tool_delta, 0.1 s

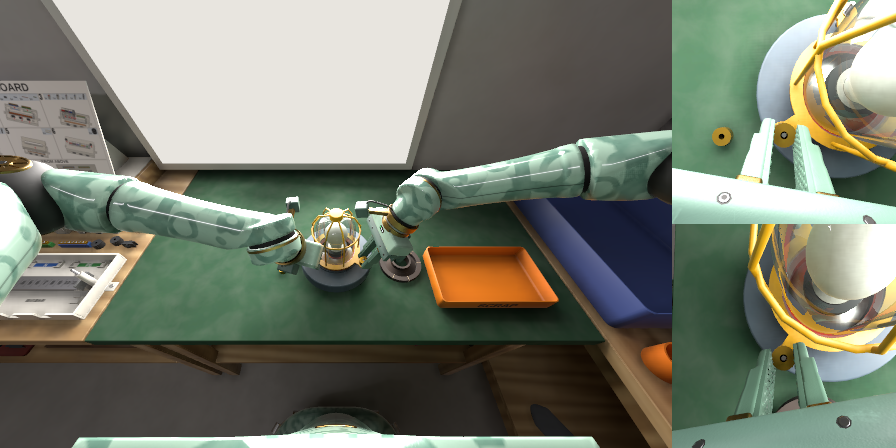R 70 457 288, -42 90 -9, -21 -1 98, 19. L -72 456 294, 12 90 41, 95 1 -30, 19. Base. Head 0 49. Camera 526, 0 75 66, 100 0 0

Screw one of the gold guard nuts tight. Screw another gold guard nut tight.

R500499499486500527481 L499499500487500528481 B500500500
